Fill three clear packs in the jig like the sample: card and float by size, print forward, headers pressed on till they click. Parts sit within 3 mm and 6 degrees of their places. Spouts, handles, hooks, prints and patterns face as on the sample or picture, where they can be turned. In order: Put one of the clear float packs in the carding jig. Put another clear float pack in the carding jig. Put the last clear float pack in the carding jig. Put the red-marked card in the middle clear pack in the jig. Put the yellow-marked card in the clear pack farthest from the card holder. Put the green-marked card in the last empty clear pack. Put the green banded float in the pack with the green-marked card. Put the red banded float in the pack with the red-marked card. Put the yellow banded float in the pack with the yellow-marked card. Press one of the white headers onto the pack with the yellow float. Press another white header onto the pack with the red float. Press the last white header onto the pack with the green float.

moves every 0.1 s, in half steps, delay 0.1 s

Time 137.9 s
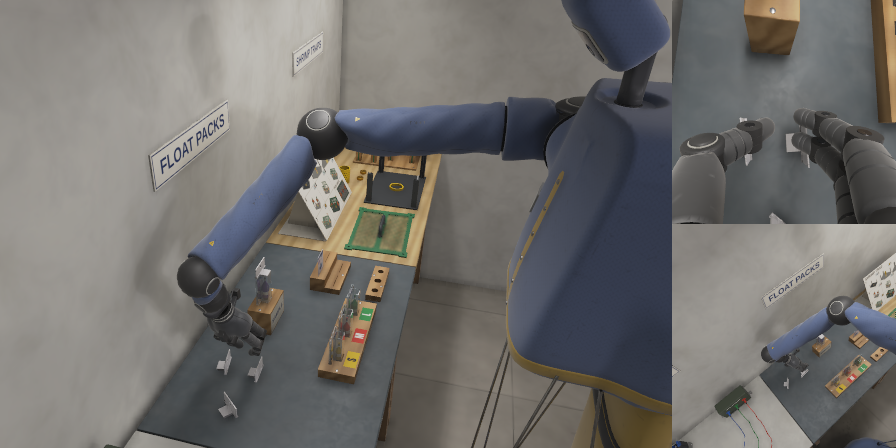C530 R443756530518588544597491480020t500478677i515520678m485520678e496616548

R446514494514474503500e494530410
R469508497510484503500
R486502501506492504500
hold
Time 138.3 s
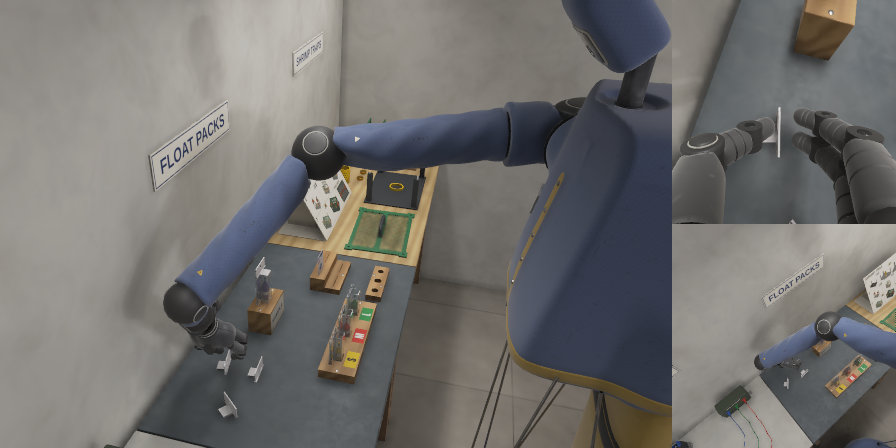C530 R435758529511585552599493492020t500478677i515520678m485520678e496619535

hold
hold
R503506497
R503514497
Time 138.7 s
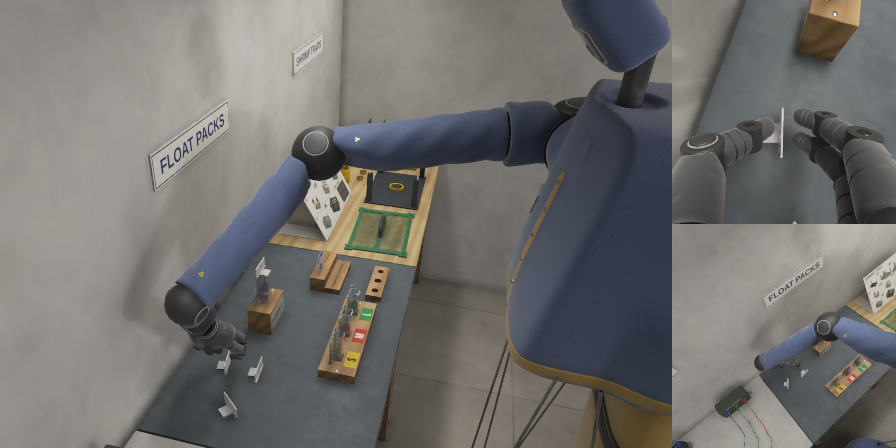C530 R435758529510584553599494492020t500478677i515520678m485520678e495619535

R503528497
R503536497500502500500
R503534497
R503520497
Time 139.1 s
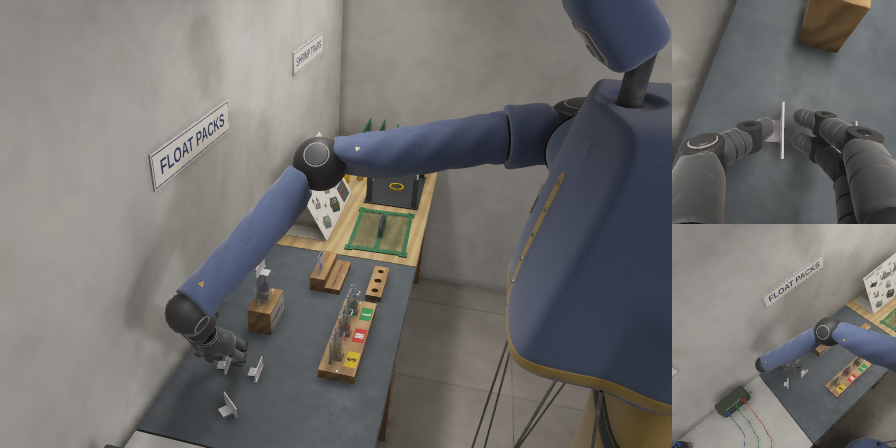C530 R435765529510584552599493491020t500478677i515520678m485520678e496624533

R503508497
hold
hold
Rt500504500i500495500m500496500
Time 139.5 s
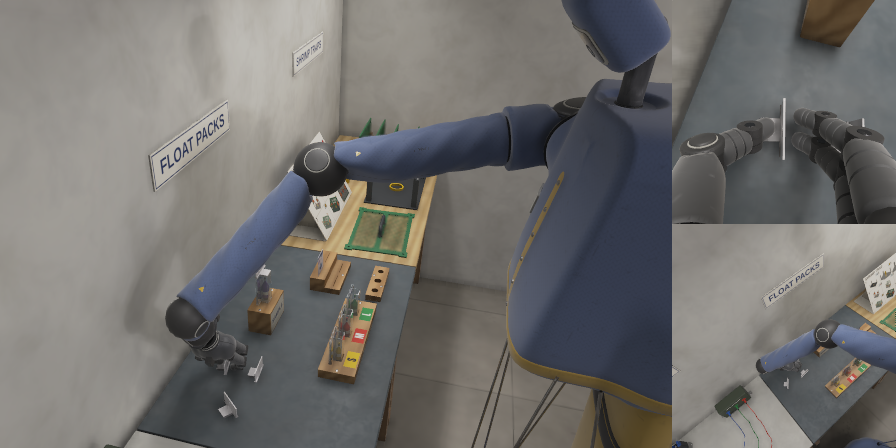C530 R435767529510585552599493491020t500478676i515520678m485520678e497627532

Rt500505500m500495500
Ri500494500m500495500
Rt500505500i500494500m500495500
Rt500505500i500494500m500495500
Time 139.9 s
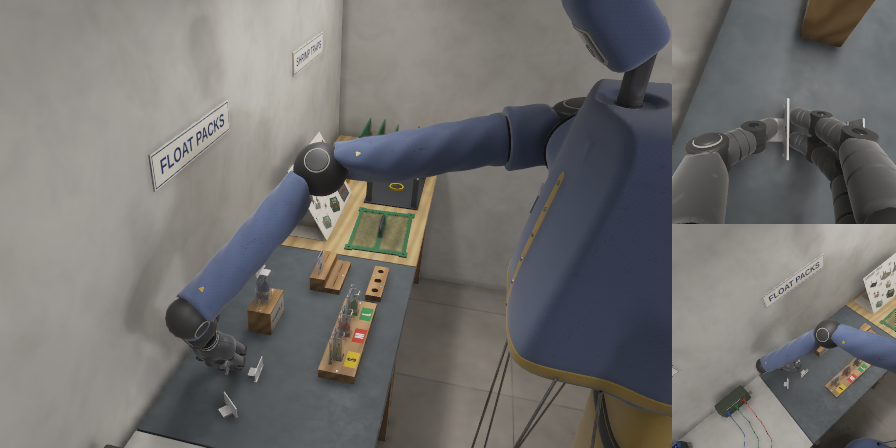C530 R435767529510585552599493491009t500483676i515514678m485515678e497627532

Ri500494500m500495500
Rt500505500i500494500m500495500
Rt500505500m500495500
Rt500501500i500498499m500499500
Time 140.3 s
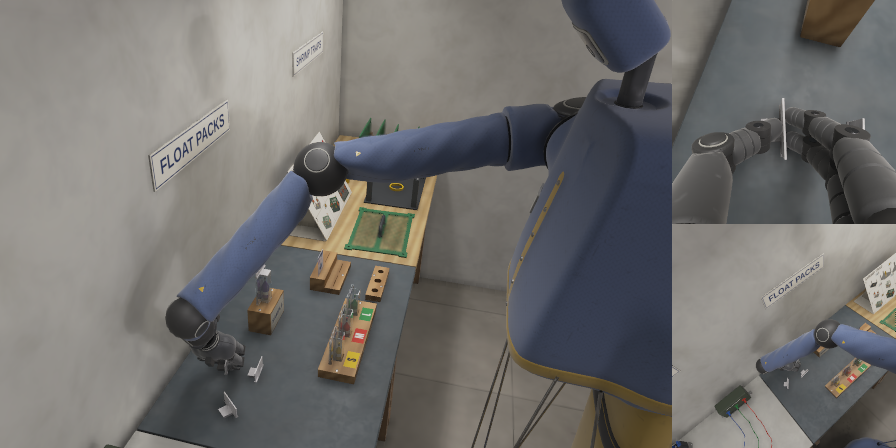C530 R435767529510585552599493491000t500488677i515509679m485511678e497627532

Rt500502498i500496498m500497498
Rt500505497i500494497m500495497
Rt500507497
hold
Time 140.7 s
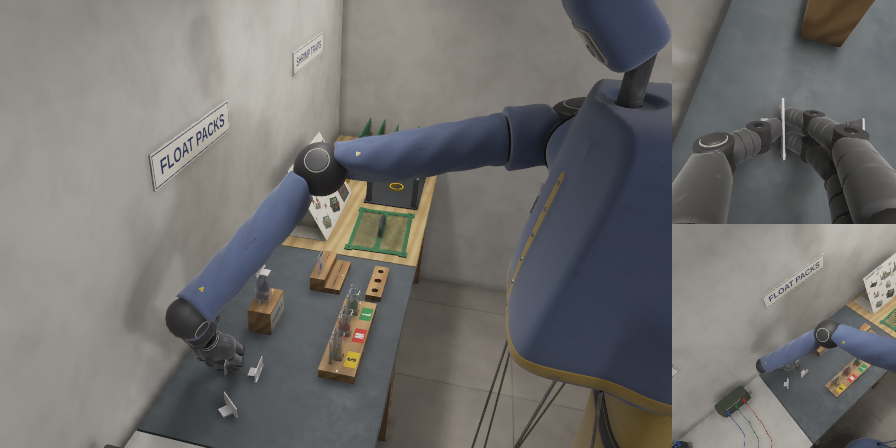C530 R435767529510585552599493491000t500488676i515508678m485509678e497627532

R504494499
R504484499
R506472500500506500500
R516466502500522500500
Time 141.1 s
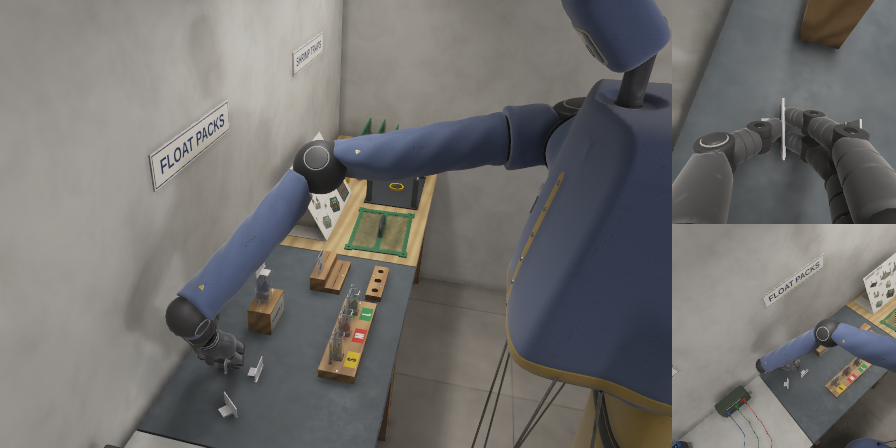C530 R435765529510585552599494491000t500488676i515508678m485509678e496626533

R526466505500538500500
R533470506500550500500e499508492
R536476505499556498500e500500483
R536480505499558498500e498500484
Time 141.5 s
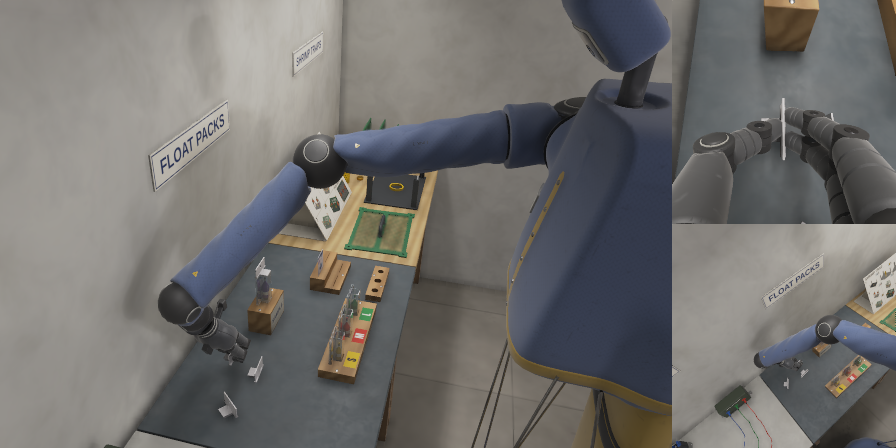C530 R441759530524585547593494463000t500488676i515508678m485509678e496624535

R536482505499558498500e501496497
R539482506500558500500e498496512
R540480508502558499500e502500527
R540482508499558498500e502502542
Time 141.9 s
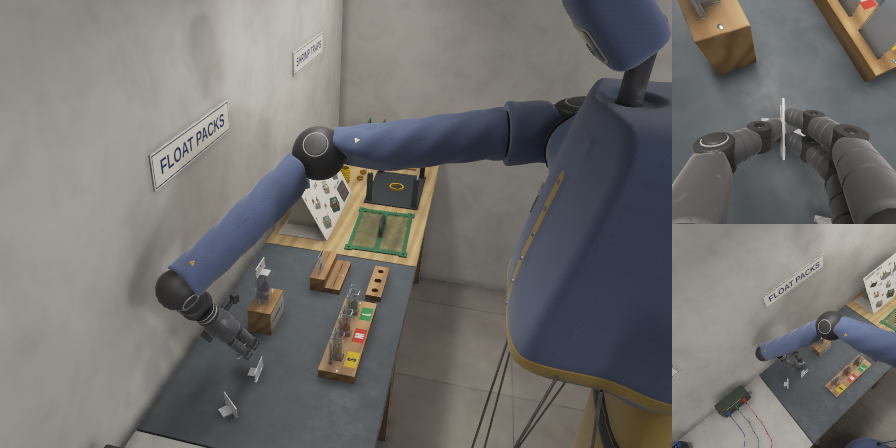C530 R448756531541585533570494428000t500488676i515508678m485509678e496620538

R539484510499558498500e504496554
R539480510499558498500e507482566
R542480509499558498500e511474577
R542482509497558499500e516474593
